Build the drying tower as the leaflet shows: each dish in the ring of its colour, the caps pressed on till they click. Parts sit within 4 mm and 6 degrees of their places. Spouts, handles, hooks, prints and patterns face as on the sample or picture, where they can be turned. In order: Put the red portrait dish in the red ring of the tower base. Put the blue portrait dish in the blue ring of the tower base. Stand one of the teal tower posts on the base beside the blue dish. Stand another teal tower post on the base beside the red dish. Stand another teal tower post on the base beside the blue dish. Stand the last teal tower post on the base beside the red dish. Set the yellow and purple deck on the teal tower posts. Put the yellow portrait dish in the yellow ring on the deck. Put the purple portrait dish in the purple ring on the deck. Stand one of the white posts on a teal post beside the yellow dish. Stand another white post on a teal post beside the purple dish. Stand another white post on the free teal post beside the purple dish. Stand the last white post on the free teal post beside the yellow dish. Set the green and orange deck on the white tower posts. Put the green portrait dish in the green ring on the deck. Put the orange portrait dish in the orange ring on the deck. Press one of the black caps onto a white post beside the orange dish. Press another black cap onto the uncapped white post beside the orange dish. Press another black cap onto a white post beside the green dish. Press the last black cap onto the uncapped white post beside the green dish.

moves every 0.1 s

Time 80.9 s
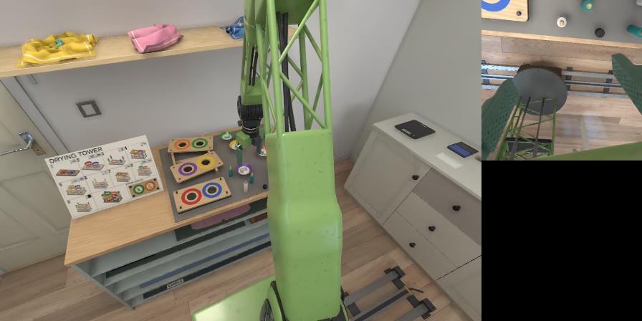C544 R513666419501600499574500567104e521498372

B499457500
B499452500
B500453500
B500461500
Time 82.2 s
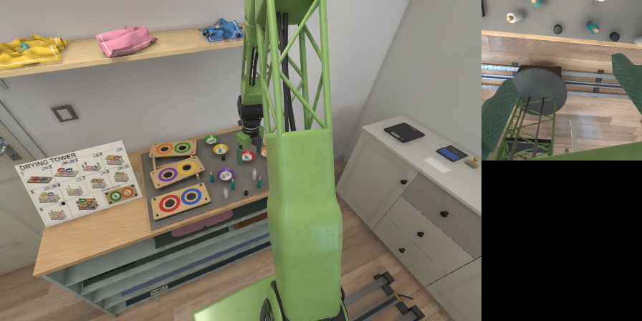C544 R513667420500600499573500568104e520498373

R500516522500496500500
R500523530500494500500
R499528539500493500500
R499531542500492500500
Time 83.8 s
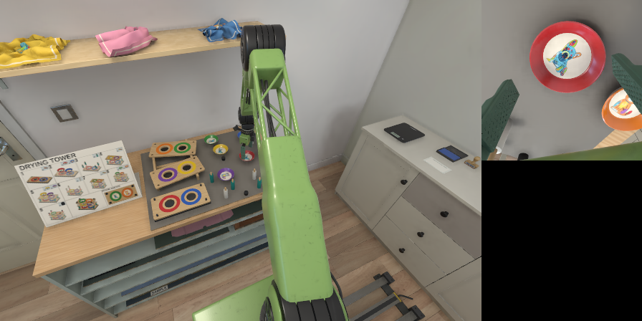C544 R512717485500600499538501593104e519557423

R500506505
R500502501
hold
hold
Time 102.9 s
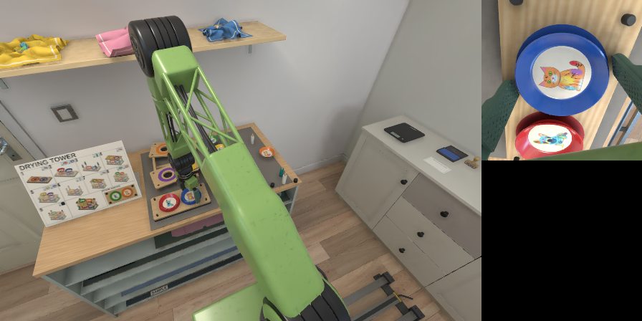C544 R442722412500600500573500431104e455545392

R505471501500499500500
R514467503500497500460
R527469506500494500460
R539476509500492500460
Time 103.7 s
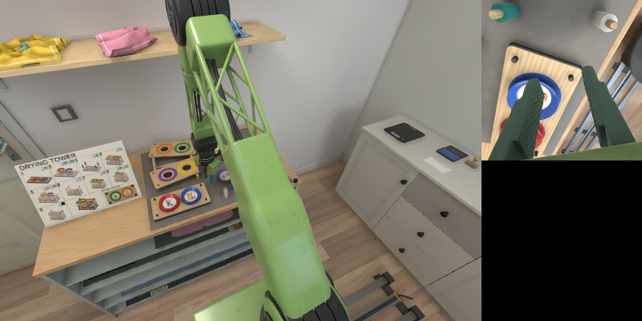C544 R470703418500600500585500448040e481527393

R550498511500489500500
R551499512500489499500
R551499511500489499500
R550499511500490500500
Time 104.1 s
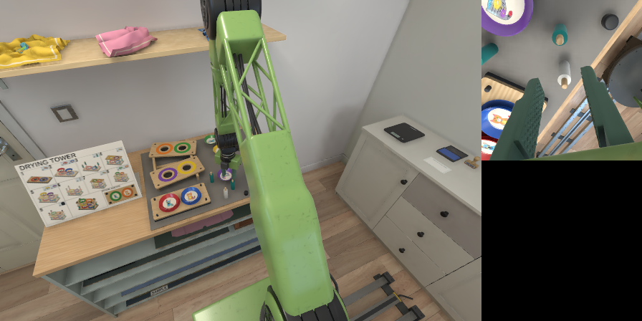C544 R489702422500600500592500461040e499526398

R550499512500490500500
R551501512500489500500
R550503511500489499500
R546508510500490499500
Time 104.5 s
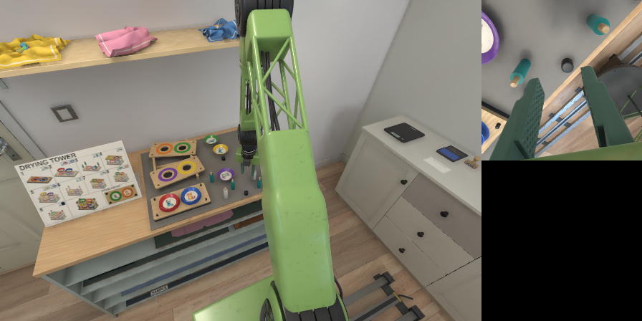C544 R515702428500600500598500479040e518526403

R539513509500492500500
R528515506500495500500
R514514503501497500500
R504510501
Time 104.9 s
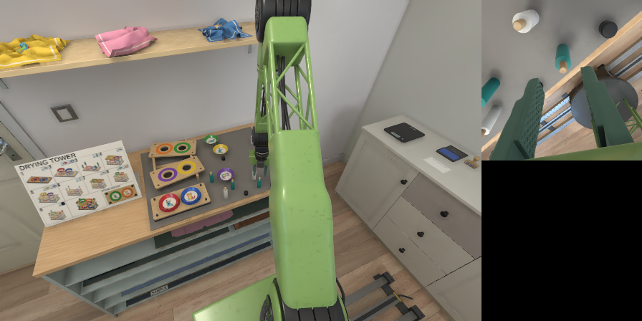C544 R527708431500600500599500488040e529532408

hold
hold
hold
hold
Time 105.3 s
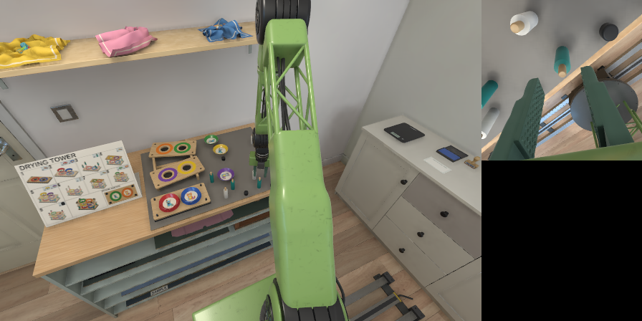C544 R527709431500600500599500488040e529533409

hold
R500505500
R500512500
R500521500
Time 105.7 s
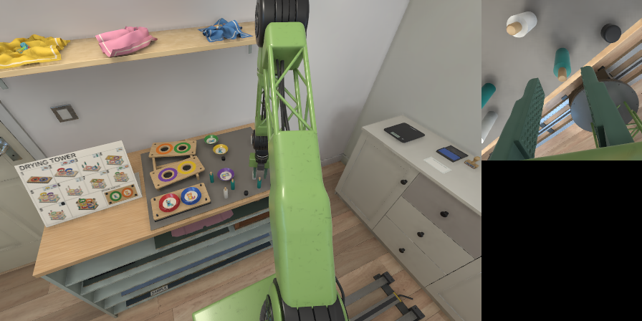C544 R527712431500600500599500488040e529535410

R500527500
R500527500
R500523500
R500516500500500500500
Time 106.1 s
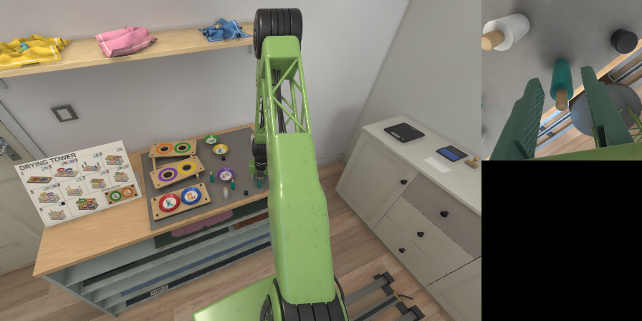C544 R527724431500600500599500488040e528545417

R500511500
R500506500
R500502500
hold
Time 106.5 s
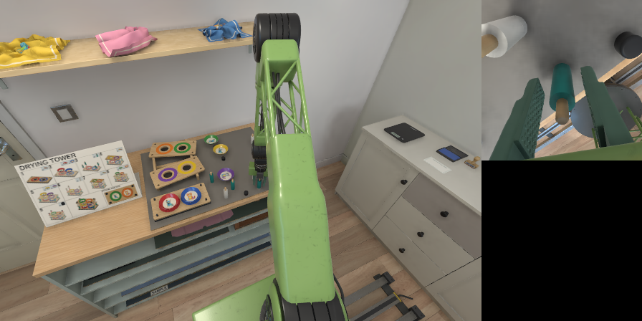C544 R527726431500600500599500488040e528548419

R500499500500500500469
hold
hold
hold
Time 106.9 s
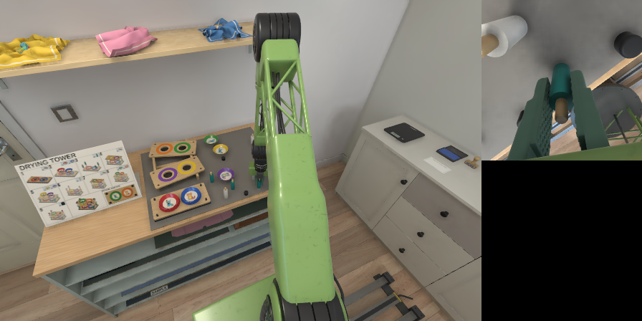C544 R527726431500600500599500488019e528548419

hold
hold
hold
hold
R500498500
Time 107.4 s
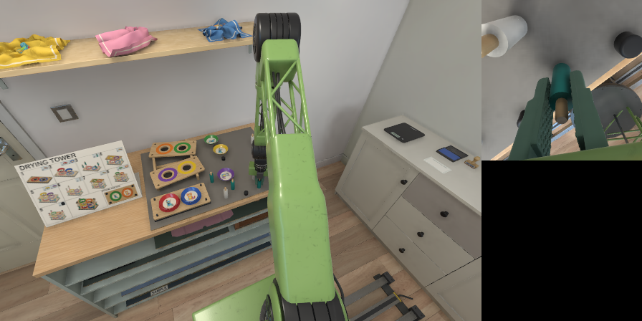C544 R527726431500600500599500488019e528548419

R500493500
R499486500
R496476499
R491467497
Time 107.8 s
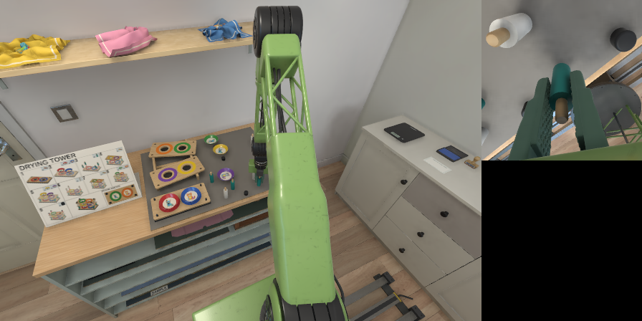C544 R527720431500600500599500488019e528542415

R481464492
R471466489
R462473486
R457480485
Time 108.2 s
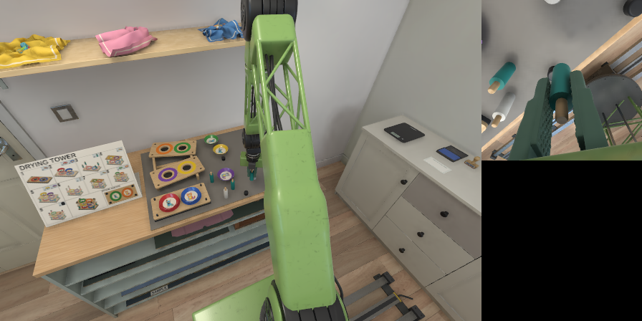C544 R515705426500600501599500488019e518528404

R454488483
R453493482
R453496483
R453497483
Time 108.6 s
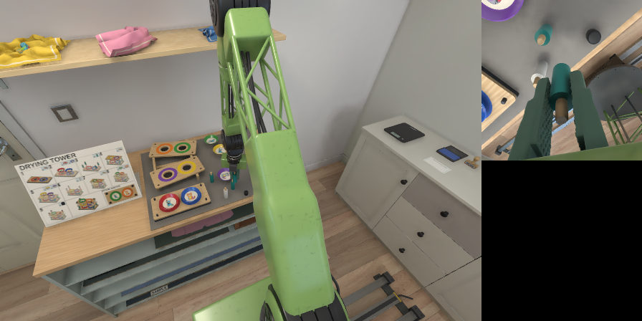C544 R494701419500600500599500488019e500524397

R453498483
R453500483
R453505483
R455511484
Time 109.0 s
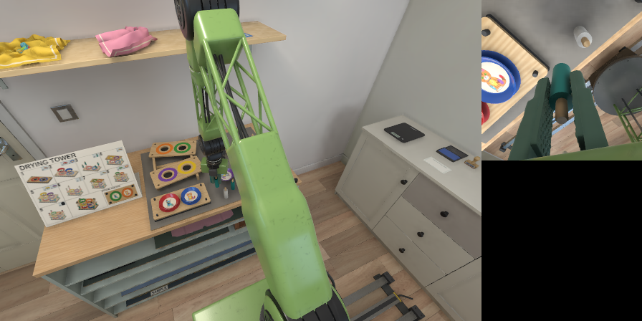C544 R473702411500600500599500488019e482525391

R464519487
R476524491
R487521496
R495515498
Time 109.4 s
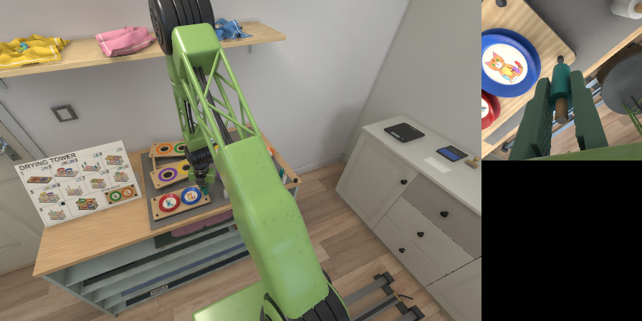C544 R462710407500600500599500488019e469533392

hold
R501502500
hold
hold
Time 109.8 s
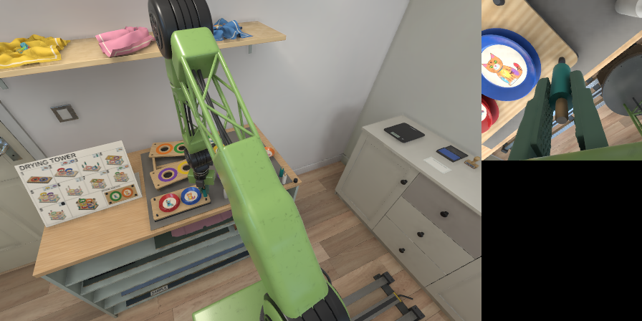C544 R461712406500600500599500488019e469535393

R500500500
hold
R500503500
R500509500
R500513500
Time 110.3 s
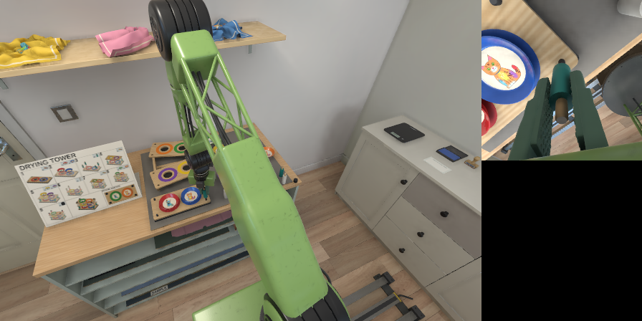C544 R461715406500600500599500488019e468536394

R500513500
R500512500
R500512500
R500511500
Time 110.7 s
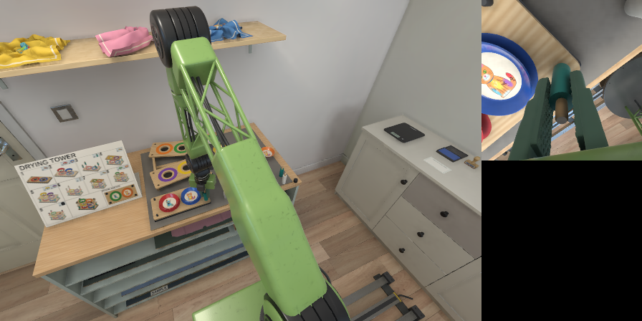C544 R461720407500600500599500488019e466541397

R500511500
R500510500
hold
hold
R500504500
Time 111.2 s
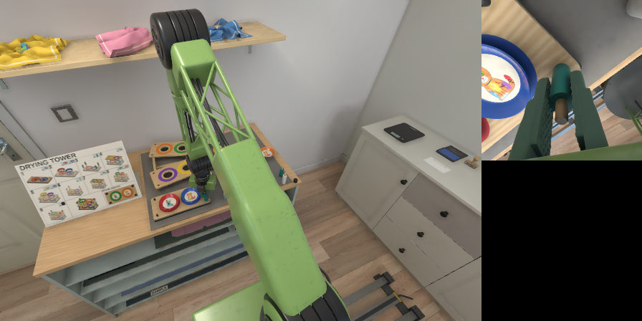C544 R461721407500600500599500488019e466543398

R500501500500500500513
R500500500
hold
hold
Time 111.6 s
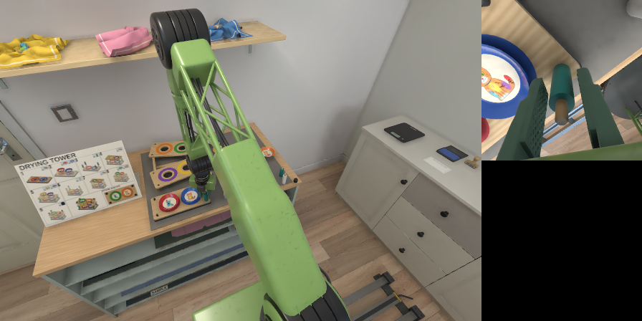C544 R461721407500600500599500488032e466543398

R500499500
R500495500
R500490500
R500480499
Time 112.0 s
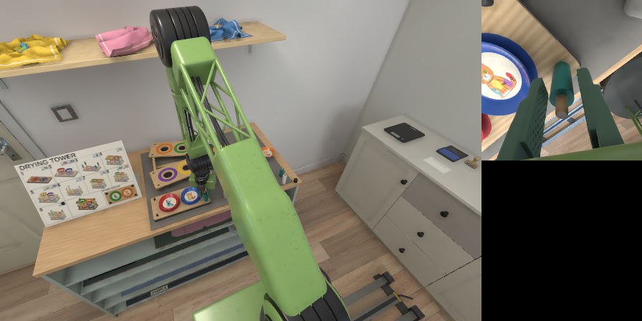C544 R461719407500600500599500488032e467541397

R500472500
R501471501
R502475503499500500508
R506483510
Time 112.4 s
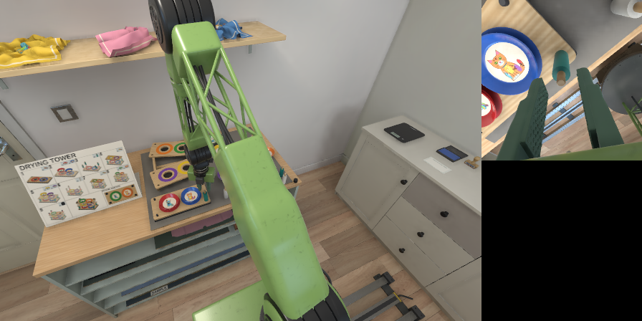C544 R461708407500600500599500488032e471530390

R511490515
R510497514500499500500
R507500510
R503500505
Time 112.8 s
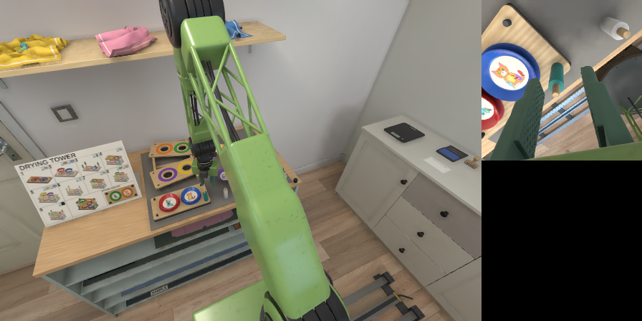C544 R465705412500600500599500489040e476528391

hold
hold
hold
B500493493
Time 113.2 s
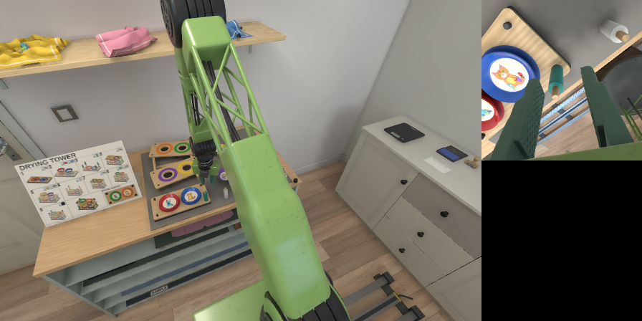C544 R466705413500600500599500489040e477528391

B500480482
R503500501500500500500 B500466471
R502500501 B500455462
R500500500 B502448456
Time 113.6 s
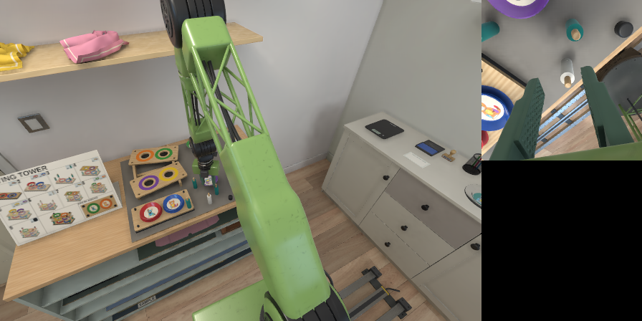C544 R466705413500600500599500489040e477528391

B504445453
B506447453
B508452457
B507461465
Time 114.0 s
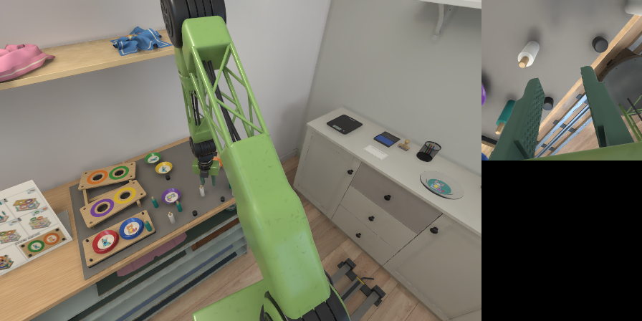C544 R466705413500600500599500489040e477528391

B506472475
B503485487
hold
hold
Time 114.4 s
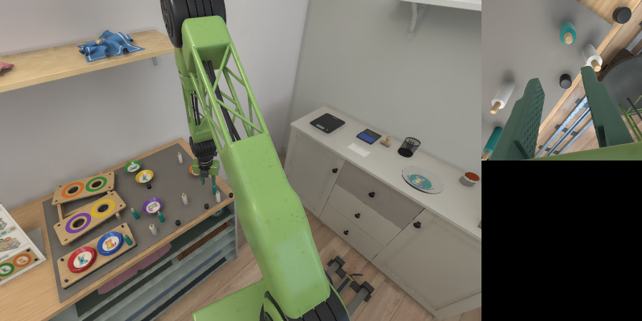C544 R465705413500600500599500489040e476528391

hold
hold
hold
hold
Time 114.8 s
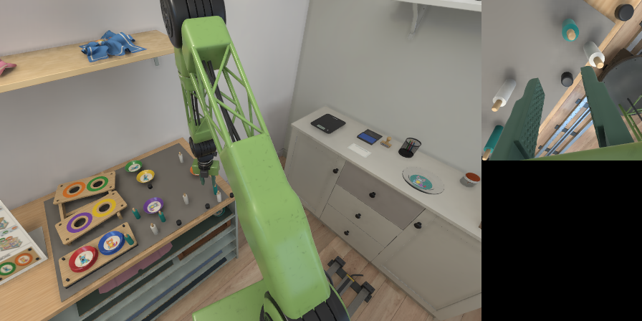C544 R466705413500600500599500489040e476528391

R503501504
R507502509
R511506515
R513509518
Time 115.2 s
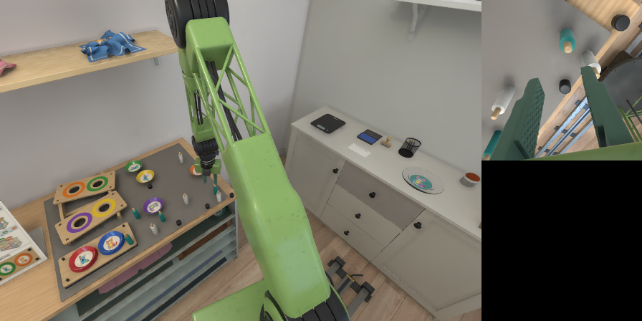C544 R468705416500600500599500489040e479530394

R510510514
R505509506
R502506502
hold
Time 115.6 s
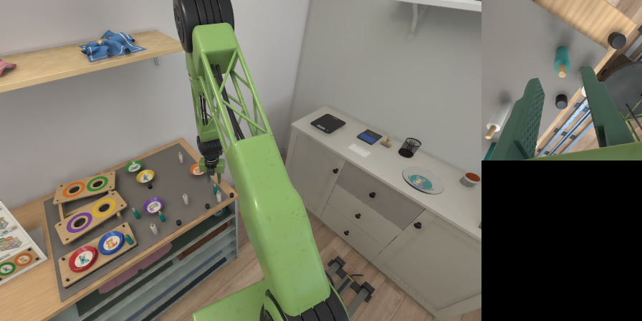C544 R471710421500600500599500489040e481533398

R500500500
hold
R500501499
R500505499
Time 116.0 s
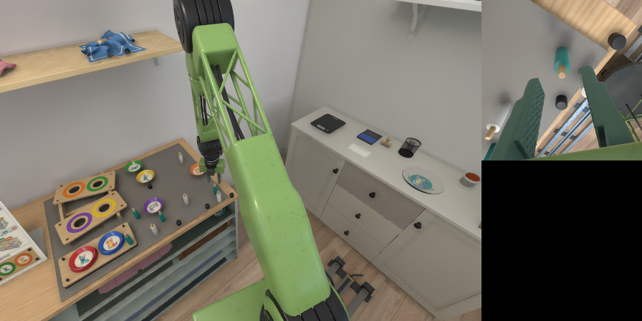C544 R471710421500600500599500489040e481533398

R500510499
R500520499
R500528500
R500527500
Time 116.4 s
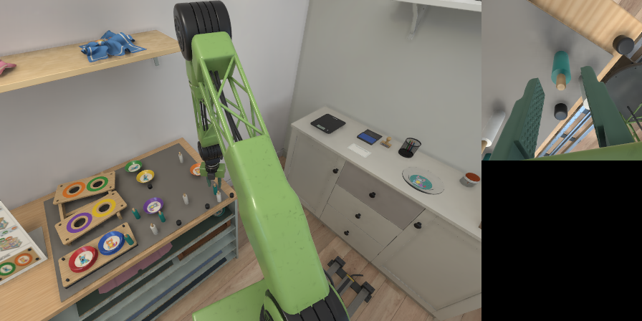C544 R471718420500600500599500489040e479541403

R500522500
R500516500
R500512501
R500506500
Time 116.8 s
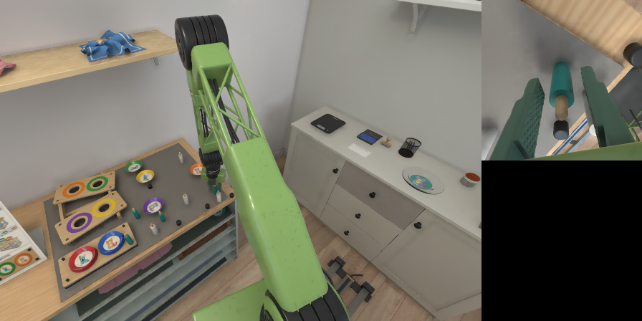C544 R471726420500600500599500489040e477548407

hold
hold
R500499500500500500469
hold
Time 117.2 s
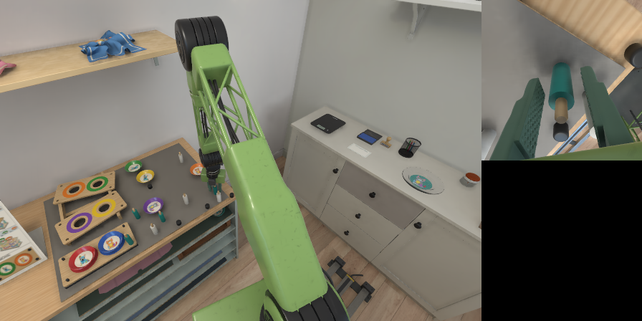C544 R471726420500600500599500489036e477548407

R500500500
hold
hold
hold
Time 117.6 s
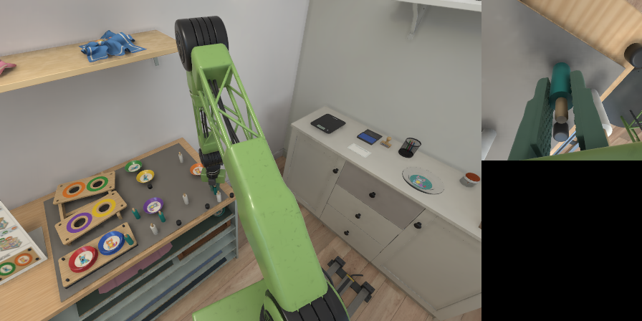C544 R471726420500600500599500489019e477548407

hold
R500499500
R500497500
R500493500
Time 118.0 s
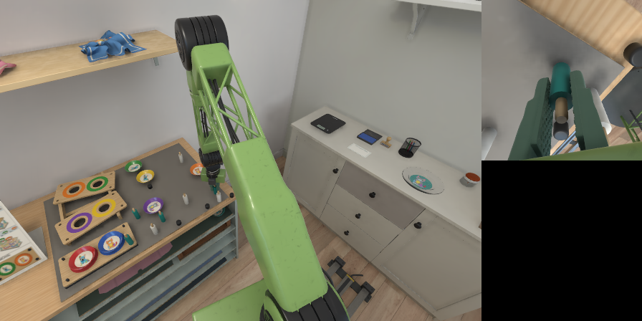C544 R471726420500600500599500489019e477548407

R500488500
R498478499
R494468499
R487462497500502500500
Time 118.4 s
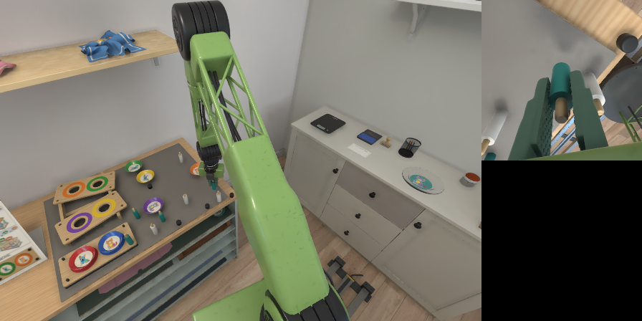C544 R469714420500600500599500489019e478539401

R479461496500504500500
R469467493500505500500
R461474492500506500500
R456484491499507500500
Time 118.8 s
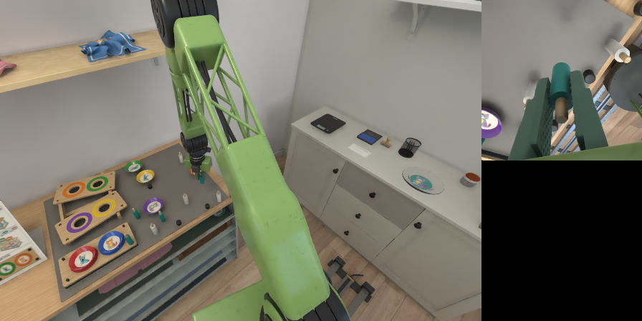C544 R455700417500600500598500480019e473527388

R455490490499507500500
R459496492500507500500
R465499493500506501500
R476500495500504501500
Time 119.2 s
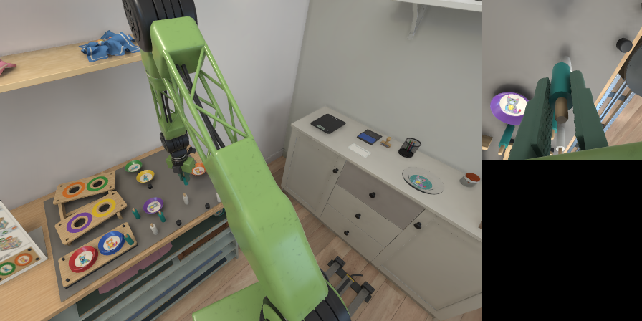C544 R438699413500600500596500471019e461527381

R486500497
R494500499500501500500
hold
hold
hold
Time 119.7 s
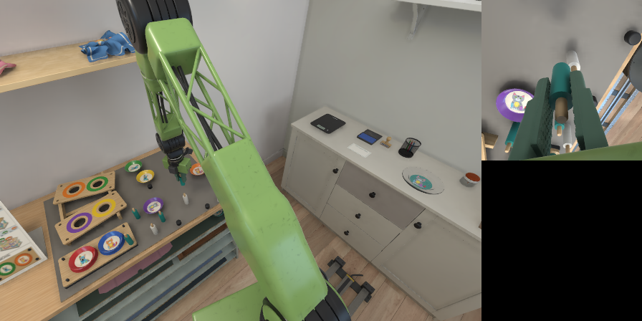C544 R435699413500600500595500469019e459527380

B500502504
B499506514
B497511527
B496516541
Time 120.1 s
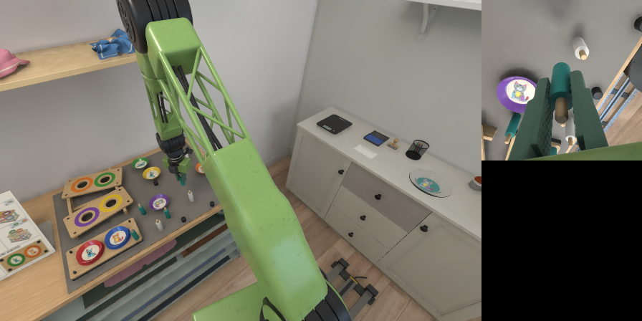C544 R435699413500600499595500469019e457527378

B495521553
R499500500 B495525563
B497527569
B498528571
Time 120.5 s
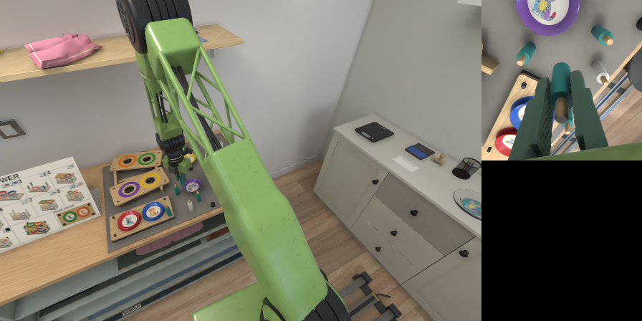C544 R435699413500600500595500469019e459527380

B499528570
B500527567
B501524560
B503520551
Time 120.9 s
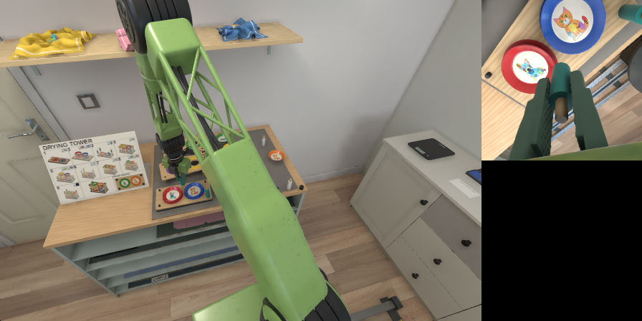C544 R435699413500600500595500469019e459527380

B503515540
B502510526
B501504512
hold
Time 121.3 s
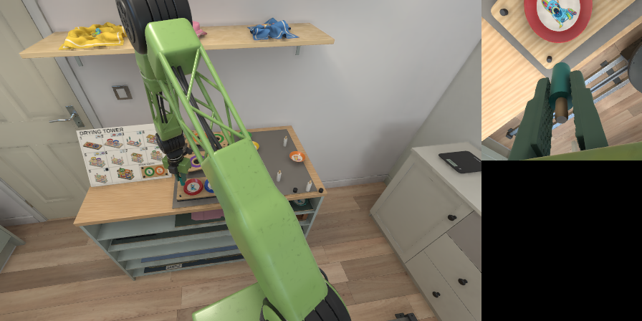C544 R435699413500600500595500469019e459527380

hold
hold
hold
hold
